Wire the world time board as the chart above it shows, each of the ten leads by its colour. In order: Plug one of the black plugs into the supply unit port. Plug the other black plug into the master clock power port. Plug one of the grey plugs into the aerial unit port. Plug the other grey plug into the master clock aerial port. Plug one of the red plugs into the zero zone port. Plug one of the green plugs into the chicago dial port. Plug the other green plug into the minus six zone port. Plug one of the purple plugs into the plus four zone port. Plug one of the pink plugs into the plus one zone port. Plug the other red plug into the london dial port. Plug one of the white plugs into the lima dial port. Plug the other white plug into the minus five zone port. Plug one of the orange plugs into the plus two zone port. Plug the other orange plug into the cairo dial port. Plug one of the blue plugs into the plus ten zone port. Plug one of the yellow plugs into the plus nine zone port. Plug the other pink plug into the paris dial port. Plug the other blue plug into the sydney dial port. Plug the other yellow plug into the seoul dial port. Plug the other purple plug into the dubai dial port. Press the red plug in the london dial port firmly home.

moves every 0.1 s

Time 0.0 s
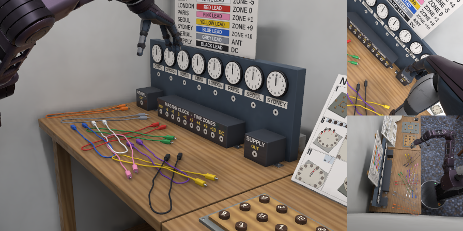C518 R490541503500600500576500565081t513490603i518589604m503590605r489590602l476588586e434515436

R499500501
Rm500499500
Ri498500500m500484499r500491501l500498501
Ri496500500m500463488r500464495l502480506
Ri496500500m501453468r502446473l505455497
Ri497500500m502464463r502456456l506448473
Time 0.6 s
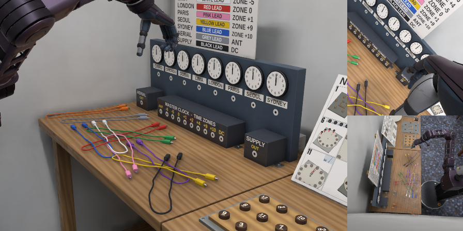C518 R490541503500600500576500565069t513490603i514589604m504553593r489554596l478566591e434515436

Rm501484473l503467461
Rm501496488l502489470
Rm500499494l500500486
Rt500501500i500499500m500500496r500501495l501501495
R499490502t500512501i500489501r500501496
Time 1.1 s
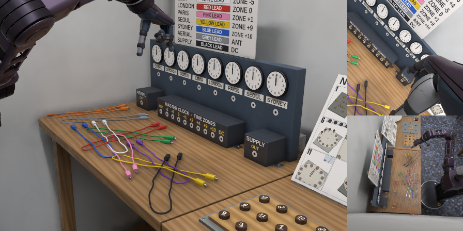C518 R490541503500600500576500565060t513490603i513588604m505537564r491533558l482532552e434515436

R498476504t500514501i500486501
R498474504t500514501i500485501
R498487503t500512500i500487500
R499497501500499500500t500513500i500487500
Rt500513500i500489500
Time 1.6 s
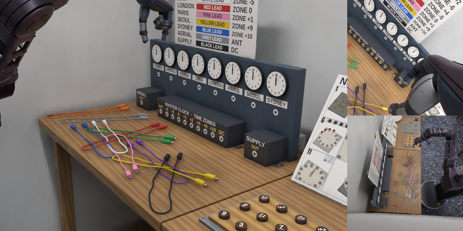C518 R490534504500600500576500565026t513512605i513565605m505537563r491534556l482533550e433511439

Rt500506500i500495500l500500499
Rt501519496i502481496m500500498r500500498l500500498
Rt500502500i500498500m501500500r501500500l500499500
Rt501510497i501488497m500500499r500500499l500499500
R499499501t499494501i498508501m500500501r500500501l500500501
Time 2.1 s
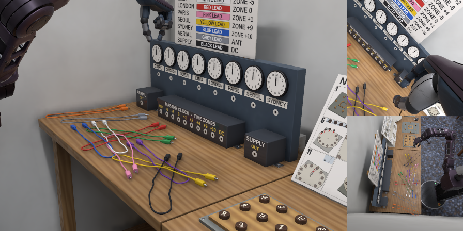C518 R490534504500600500576500565007t513525603i514552604m505537562r492534555l482532550e433511439

Ri499506501
hold
Rt500497501
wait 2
R501502499500502500500
R504505495500505500500
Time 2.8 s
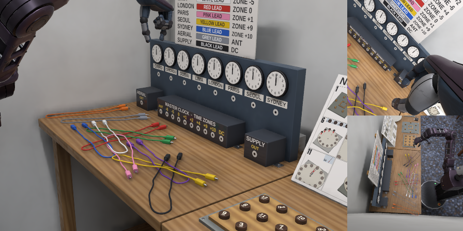C518 R490534503500600500576500565017t513519605i513560605m505537562r492534556l482533550e433511439

R508510488501509501500
R513516481502513501500
R517522475503517501500
R519527472504521502500
R520534469505524502500
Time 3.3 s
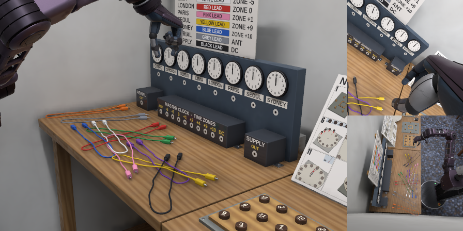C518 R497543493498600505590500544017t513519605i513560605m505537562r492534556l482533550e432517433

R520541469505525502500e501525484
R520547471505525502500e503530484
R519552475506525502500e504532486
R516556481507524501500e505534488
R513558490508522500500e507535491
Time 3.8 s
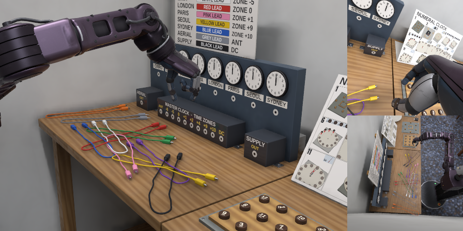C518 R507568479499598517600501502017t513519605i513560605m505537562r492534556l482533550e434532426

R510558500508519499500e510535495
R507556511508516498500e512534499
R504553521509513497500e514533503
R501547529510510497500e515529506
R497541535511507496500e516526508
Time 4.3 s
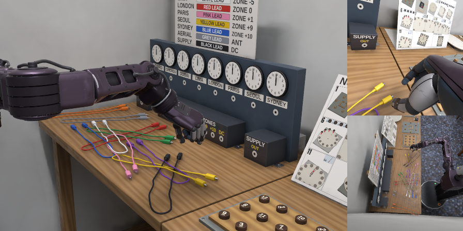C518 R511593484507595531597500477017t513519605i513560605m505537562r492534556l482533550e440549426

R493535540511504496500e516522510
R491528542511501496500e516518512
R489523542511499497500e514515514
R487518540511498497500
R486513537510498497500
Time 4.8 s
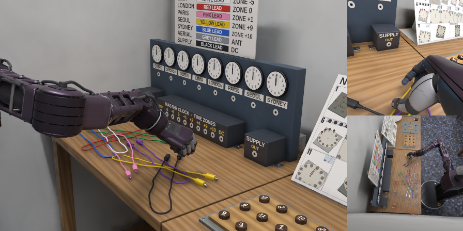C518 R507610507515585550596499473017t513519605i513560605m505537562r492534556l482533550e448559432

R486509532509497498500e510509510
R487507526507497499500
R489504520506497499500
R492502514504498499500
R496501507e503500502
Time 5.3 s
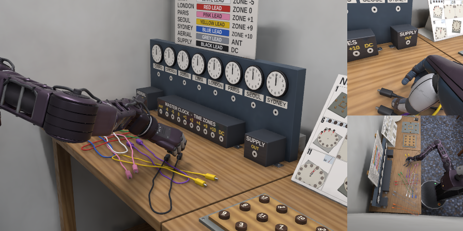C518 R501613520514578561597500478017t513519605i513560605m505537562r492534556l482533550e451562436

hold
R499499501
Re501498499
hold
R500499501t500503500i500498500
